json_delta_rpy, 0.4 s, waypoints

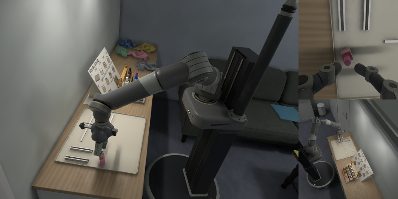R 607 221 888, -1 -5 -100, -27 -96 5, 24, tips 0 -25 176, 30 122 159, 0 22 178, -30 125 156. Base. Camera 558 920 1687, -16 -81 -57, -99 10 13

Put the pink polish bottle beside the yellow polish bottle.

{"arm": {"position": {"x": 1.0, "y": -1.6, "z": -30.9}, "thumb": {"thumb_x": 0.0, "thumb_y": -0.1, "thumb_z": 0.0}, "index": {"index_x": 0.0, "index_y": 3.3, "index_z": -3.3}, "middle": {"middle_x": 0.0, "middle_y": 0.5, "middle_z": -0.1}, "ring": {"ring_x": 0.0, "ring_y": -0.3, "ring_z": 0.3}}, "base": {"forward": 0.2, "left": 0.0, "turn_left": 0.0}}
